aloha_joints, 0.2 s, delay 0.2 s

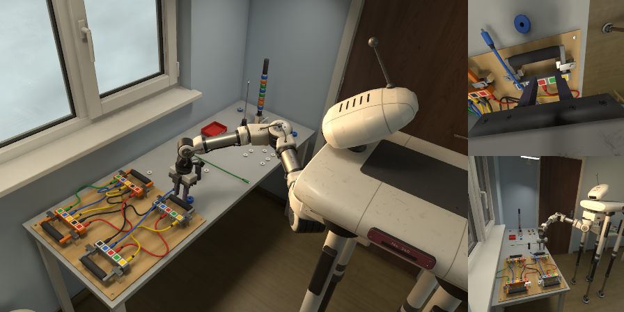R joints 49 103 -101 97 -72 71 135, 770 16 121, 1 15 -99, -100 2 0, 34. Torso joints 581. Base. Camera 7 824 1155, 43 -68 -60, -81 -59 7
[0.859, 1.791, -1.768, 1.697, -1.265, 1.242, 2.352, 0.31, 0.581, 0.000, 0.000, 0.000]

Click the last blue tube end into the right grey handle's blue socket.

[0.999, 1.758, -1.770, 1.714, -1.256, 1.242, 2.218, 0.31, 0.581, 0.000, 0.000, 0.000]
